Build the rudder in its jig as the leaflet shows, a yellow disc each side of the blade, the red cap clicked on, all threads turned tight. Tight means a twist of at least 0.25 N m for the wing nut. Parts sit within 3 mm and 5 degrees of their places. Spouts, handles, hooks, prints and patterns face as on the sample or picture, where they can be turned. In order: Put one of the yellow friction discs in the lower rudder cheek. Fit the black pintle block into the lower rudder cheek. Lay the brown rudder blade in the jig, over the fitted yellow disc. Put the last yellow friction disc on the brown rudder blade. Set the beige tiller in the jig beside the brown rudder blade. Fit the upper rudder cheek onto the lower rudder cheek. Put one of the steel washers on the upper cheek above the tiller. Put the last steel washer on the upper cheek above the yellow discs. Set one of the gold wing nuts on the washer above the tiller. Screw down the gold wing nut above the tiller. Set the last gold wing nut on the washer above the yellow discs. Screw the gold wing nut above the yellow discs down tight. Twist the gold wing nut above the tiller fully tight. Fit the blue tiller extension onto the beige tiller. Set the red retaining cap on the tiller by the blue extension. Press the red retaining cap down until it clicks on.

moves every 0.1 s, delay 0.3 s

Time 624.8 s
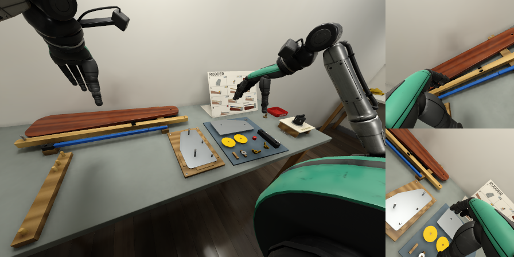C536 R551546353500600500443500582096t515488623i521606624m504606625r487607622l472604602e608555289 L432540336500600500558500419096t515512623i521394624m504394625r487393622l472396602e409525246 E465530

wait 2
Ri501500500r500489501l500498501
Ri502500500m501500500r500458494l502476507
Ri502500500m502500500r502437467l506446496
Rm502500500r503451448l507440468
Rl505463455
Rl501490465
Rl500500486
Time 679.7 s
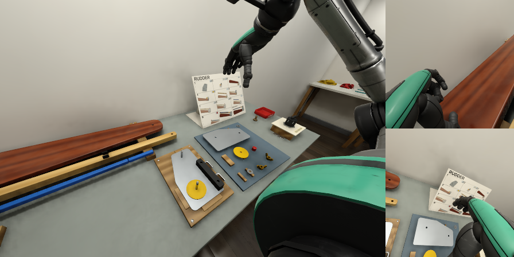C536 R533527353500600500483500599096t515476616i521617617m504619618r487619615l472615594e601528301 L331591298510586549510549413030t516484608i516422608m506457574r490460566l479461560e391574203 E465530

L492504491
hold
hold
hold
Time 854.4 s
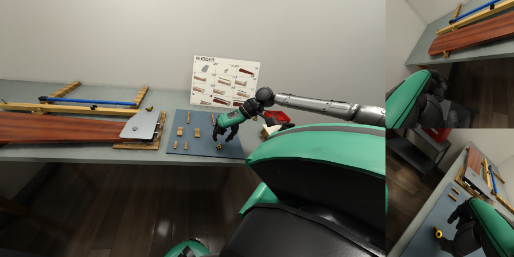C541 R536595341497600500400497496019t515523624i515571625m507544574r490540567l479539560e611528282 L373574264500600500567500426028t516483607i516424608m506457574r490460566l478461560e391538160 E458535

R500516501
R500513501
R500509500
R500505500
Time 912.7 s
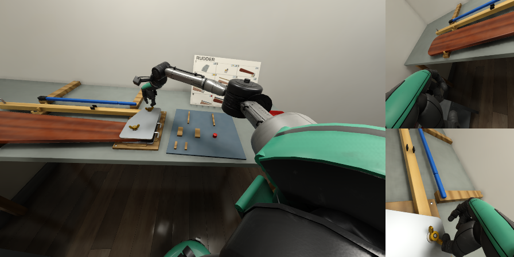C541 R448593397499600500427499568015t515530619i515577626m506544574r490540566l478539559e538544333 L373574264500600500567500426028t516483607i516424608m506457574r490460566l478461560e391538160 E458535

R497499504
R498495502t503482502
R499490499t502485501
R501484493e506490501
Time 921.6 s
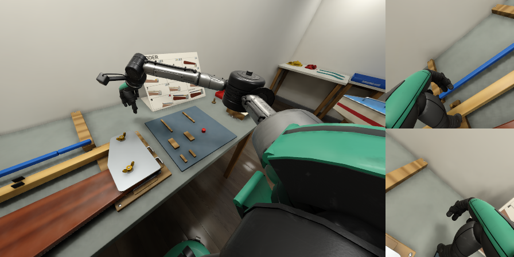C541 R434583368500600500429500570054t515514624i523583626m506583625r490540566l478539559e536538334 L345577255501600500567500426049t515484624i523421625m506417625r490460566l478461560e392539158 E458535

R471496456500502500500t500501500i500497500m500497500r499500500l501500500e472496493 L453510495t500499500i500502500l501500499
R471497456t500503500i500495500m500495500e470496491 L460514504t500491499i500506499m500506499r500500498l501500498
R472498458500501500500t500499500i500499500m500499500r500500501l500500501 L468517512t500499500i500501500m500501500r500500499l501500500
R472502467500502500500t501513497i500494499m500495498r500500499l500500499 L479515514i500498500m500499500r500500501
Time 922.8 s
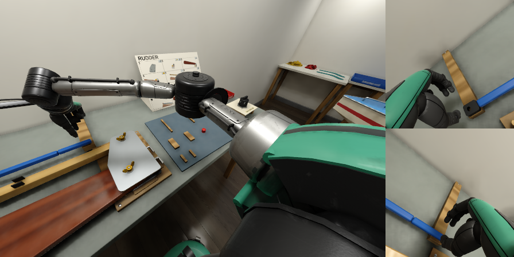C541 R399587331501600500433500574026t515527624i524568625m507568625r490540566l478539560e502539323 L307588253500600500567500426037t515479624i523427625m506427625r490460566l479461560e386543181 E458535

hold
hold
E502500
E516499
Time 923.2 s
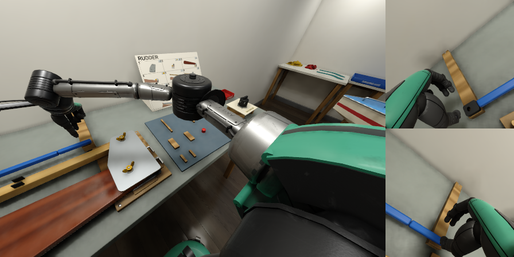C541 R398588333500600500433500574028t515526624i524568625m507569625r490540566l478539560e501540322 L307588253500600500567500426037t515479624i523427625m506427625r490460566l479461560e386543181 E458535

E543498
E577496
E608494
E631492
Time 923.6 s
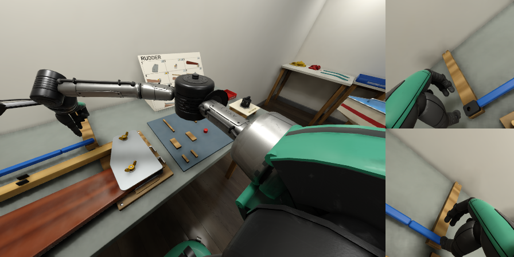C541 R402588336500600500436500577028t515526624i524568625m507569625r490540566l478539560e504540322 L308588260500600500564500423037t515479624i523427625m506427625r490460566l479461560e385543185 E460535

E642491
E640491
E626492
E599494
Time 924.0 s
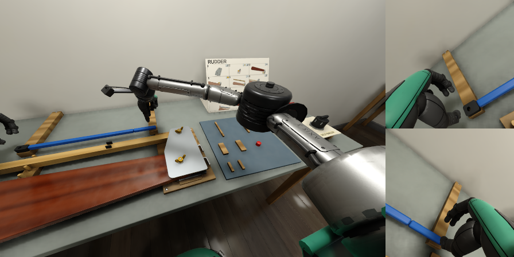C541 R461588367500600500477500597028t515526624i524568625m507569625r490540566l478539560e546540309 L343588341500600500523500403037t515479624i523427625m506427625r490460566l479461560e379543240 E486534

E564496
hold
hold
hold
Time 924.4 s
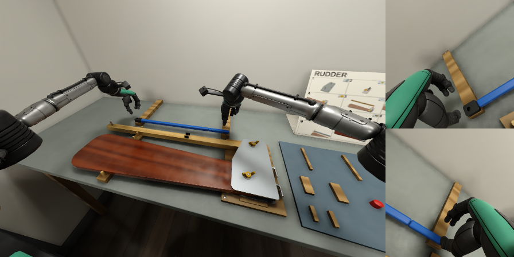C539 R537589367500600500528500596028t515526624i524568625m507569625r490540566l478539560e581540274 L421589403500600500472500404037t515479624i523427625m506427625r490460566l479461560e401543297 E516532

hold
hold
hold
R497502500 L500503497
R495506500500499500500 L501506495
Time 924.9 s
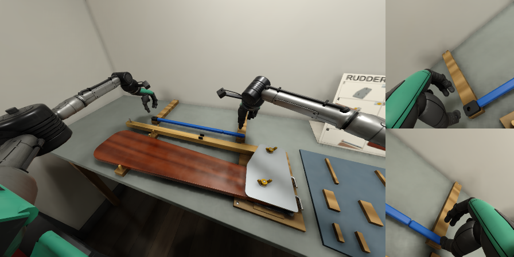C539 R547589363500600500535500594028t515526624i524568625m507569625r490540566l478539560e585540268 L434589408500600500465500406037t515479624i523427625m506427625r490460566l479461560e407544304 E521531

R492512499e497502501 L502511493
R490516499 L502515491500499500500
R491518499 L502518492
R493519499500499500500 L502519494
R496516500 L502517497
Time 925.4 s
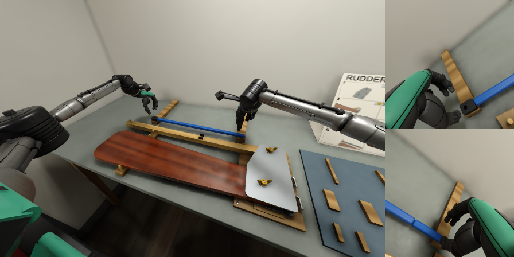C539 R545592363500600500535500594028t515526624i524568625m507569625r490540566l478539560e584541268 L435592406500600500465500406037t515479624i523427625m506427625r490460566l479461560e405544303 E521531

R499513500 L501513498
R500509500 L500508499
R500505500 L500504500
hold
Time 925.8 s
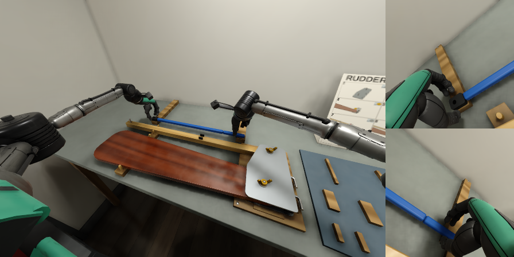C538 R542599363500600499534500594028t515526624i524568625m507569625r490540566l478539560e582545269 L436599404500600500466500406037t515479624i523427625m506427625r490460566l479461560e403547301 E521531

R501500499
hold
hold
Rt500502500i500498500m500497500 Lt500497500i501502500m500502500
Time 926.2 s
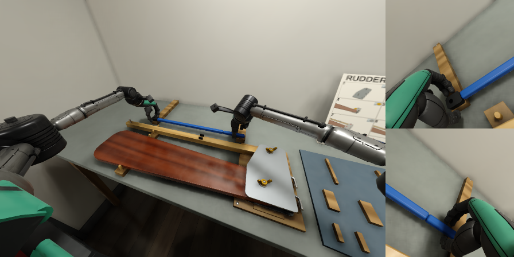C538 R542602363500600500534500594028t515526624i524568625m507569625r490540566l478539560e582546269 L436602404500600500466500406036t515479624i523427625m506427625r490460566l479461560e403548301 E521531

Rt500504500i500496500m500495500 Lt500495500i500504500m500504500
Ri500496500 Li500504500m500504500
Rt500503500i500496500m500495500 Lt500496500i500505500m500504500
Rt500503500i500496500m500495500 Lt500496500i500505500m500504500
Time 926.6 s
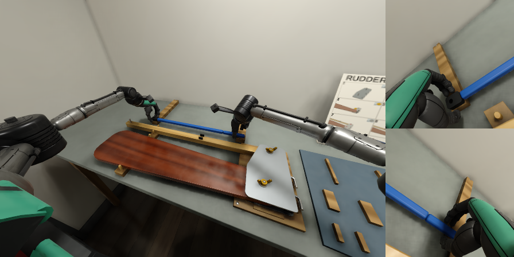C538 R542602363500600500534500594026t515526624i524567625m507567625r490540566l478539560e582546269 L436602404500600500466500406034t515478624i524428625m506429625r490460566l479461560e403548301 E521531

Ri500496500m500495500 Li500505500m500504500
Rt500503500i500496500m500495500 Lt500496500i500505500m500504500
Rt500499500i500496500m499500500 Lt500501500i500505500m500505500
Ri500495500 Lt500499500i500501500m500501500
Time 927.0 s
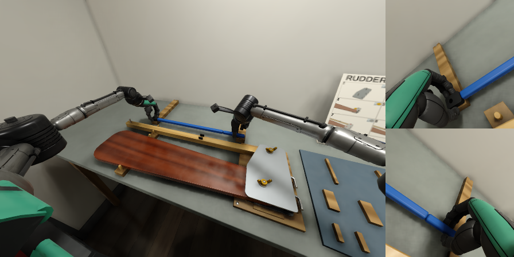C538 R542602363500600500534500594017t515530624i524563625m507562625r490540566l478539560e582546269 L436602404500600500466500406025t515473624i524433625m506433625r490460566l479461560e403548301 E521531

Rt500503499i500499499m500497499 Lt500490498i499504499m500503499r500500499l500500499
Rt501513497i499496498m500493498r500500498l501501498 Lt501481494i499506497m500505497r500500497l500500497
Rt502521494i498493497m500490496r500500497 Lt502478493i498509497m500509496l501500497
Rt502522493i498491497m499490496r500500497l501500497 Li498510497r500500497
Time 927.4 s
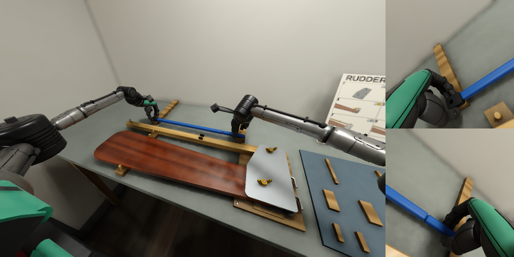C538 R542602363500600500534500594015t515529624i524558626m506560625r490540566l478539560e582546269 L436602404500600500466500406022t515473625i524436626m506436625r490460566l479461560e403548301 E521531

Rm499489495r500500497l501500497 Li498512497m499511496r500500497l501499497
Ri499490497r500500497
Rr500500497l500500498 Lr500500497l500500498
Rr500500497l500500498 Lt502480493r500500497l500500498
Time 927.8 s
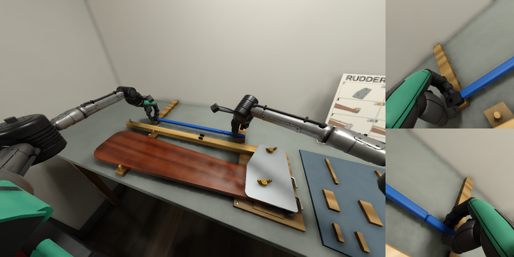C538 R542602363500600500534500594011t515533624i523559625m506558625r490540563l479539557e582546269 L436602404500600500466500406019t515470624i523436625m507436625r490460563l479461557e403548301 E521531

hold
Rr500501497l500501498 Lr500499497l500499498
hold
R500499500 L499499500
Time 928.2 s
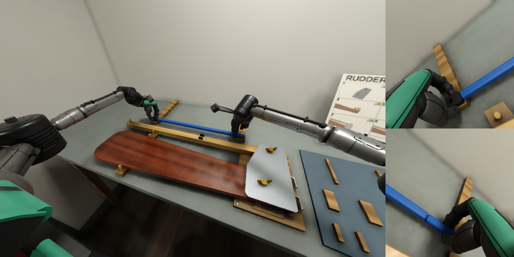C538 R542602363500600500534500594011t515532624i524558625m506558625r490540560l479540555e582546269 L436602404500600500466500406019t515470624i523436626m506436625r490460560l479460554e403548301 E521531

R500496500r500501499l500501498 L499497500r500499499l500499499
R500492500 L498492501
R500487500 L498486501e499492500
R500482499r499501499 L498481500r499498499
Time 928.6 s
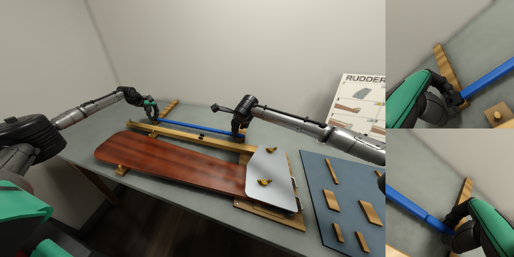C538 R542602363500600500534500594011t515532624i524558625m506558625r490541558l479541552e582546269 L436602404500600500466500406019t515470624i523437626m506436625r490459557l478459552e403548301 E521531

R499478499 L497478499
R495479499 L493478500
R488482500e494489503 L487481501
R480487500e489491505 L479488501
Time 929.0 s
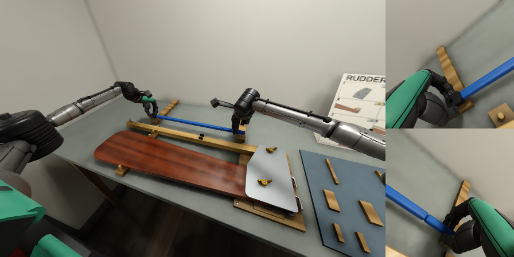C539 R541597363500600500534500594011t516532624i524558625m506558625r490542557l478541551e582544269 L435597404500600500466500406018t515470624i523437626m506436625r490458556l478458551e403545301 E521531

R473492500e484495507 L472493502
R469497499500501500500e480498508 L468496502
R468499499e478499508 L467498502500501500500
R471500499 L470499501
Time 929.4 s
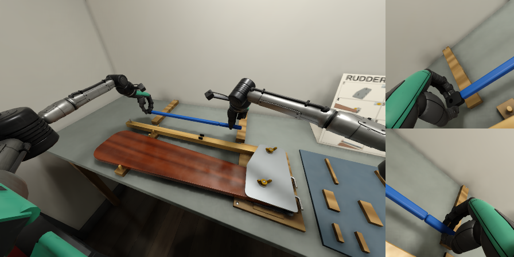C539 R535589363500600500534500594011t516532624i524558625m507558625r490542556l478541551e579540270 L429590404500600500466500406018t516470624i523437626m506436625r490457556l478458551e401543300 E521531

R476501499 L475501501
R484501500 L482501501
R491501500 L489501500
hold
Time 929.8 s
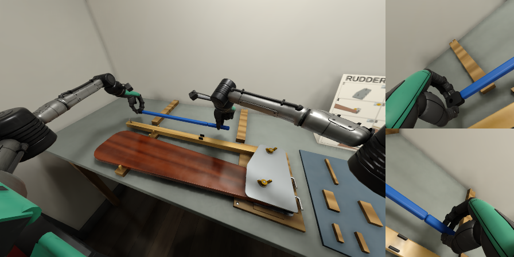C538 R522589363500600500534500594011t516532624i524558625m507558625r490542556l478541551e571540274 L416589405501600500465500406018t516470624i523437626m506436625r490457556l478458551e401543300 E521531

R500500499
hold
L499499500
hold
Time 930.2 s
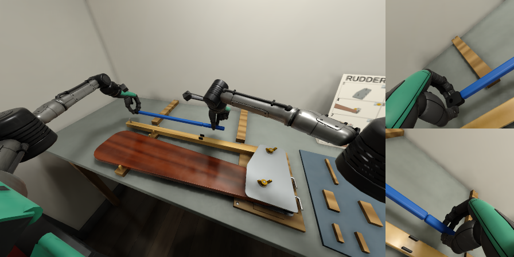C538 R518590363500600500534500594011t516532624i524558625m507558625r490542556l478541551e567540275 L412590405501600500465500406018t516470624i523437626m506436625r490457556l478458551e401543300 E521531

hold
R501500497 L499499497
R499500494 L498499493
R497499490 L495499488
R495499487500499500500 L493499483500499500500
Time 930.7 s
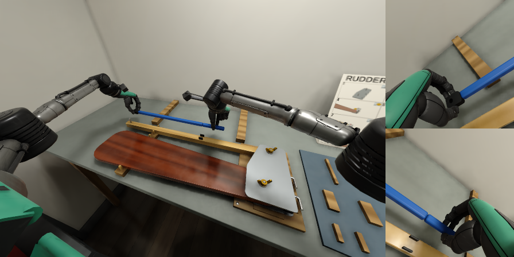C538 R518590363500600500534500594011t516532624i524558625m507558625r490542556l478541551e566540275 L412590405501600500465500406018t516470624i523437626m506436625r490457556l478458551e401543300 E521531

R493499484 L491499480
R493500484500499500500 L491500479500499500500
R494501487e505497499 L492501482
R496502490500499500500 L495502487500499499500t500480494
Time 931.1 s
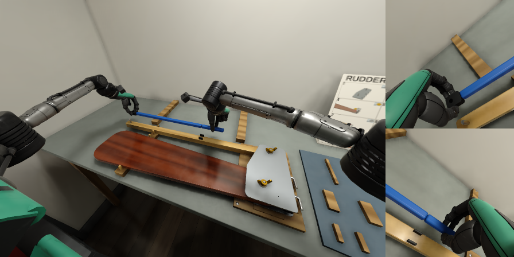C538 R516590359500600500534500594011t516532624i524558625m507558625r490542556l478541551e569540274 L410590400500600500465500406018t516470624i523437626m506436625r490457556l478458551e395543295 E521531

R498502495 L497502493
R500501498 L499501497
hold
hold
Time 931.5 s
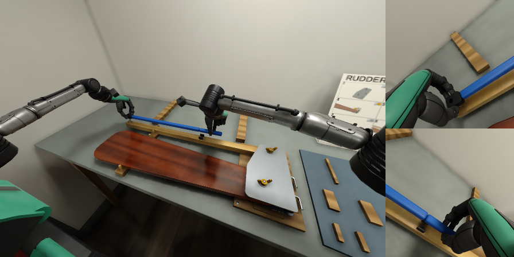C538 R513590354500600500533500595011t516532624i524558625m507558625r490542556l478541551e571540274 L407590393500600500466500406018t516470624i523437626m506436625r490457556l478458551e388542288 E521531

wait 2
R500500500 L500500500
hold
R500501499 L500501500
R500501499 L500502500
R500502499 L500502499
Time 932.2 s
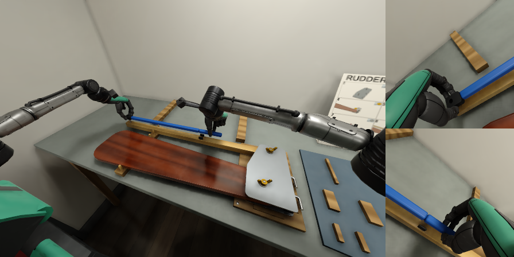C539 R513590353500600500532500595011t516532624i524558625m507558625r490542556l478541551e571540274 L406591392501600500467500406019t515470624i523437626m506437625r490457556l478458551e388542287 E521531

R501502500 L500502499
R500503500 L500503499
R500503499 L500504499
R500502499 L499503499
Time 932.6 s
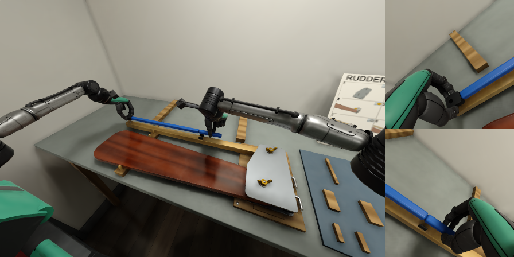C539 R513591353500600500532500595011t516532624i524558625m507558625r490542556l478541551e571540274 L406591392501600500467501406019t515470624i523437626m506437625r490457556l478458551e388542287 E521531

R500501499 L499502499
R500501499
L500500499
hold
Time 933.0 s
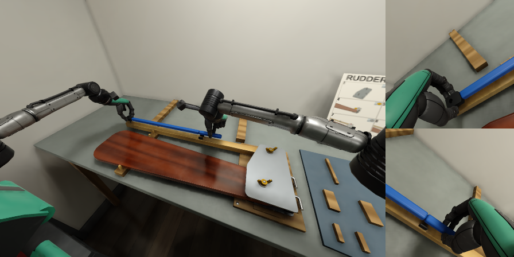C539 R513593353500600500532500595011t516532624i524558625m506558625r490542556l478541551e571541273 L406593392501600500467500406018t515470624i523436626m506436625r490457556l478458551e388543286 E521531

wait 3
R501499499
hold
hold
R500500499 L499500499
R500501499 L499502499
R500503499 L499503499
R500505499 L499505499
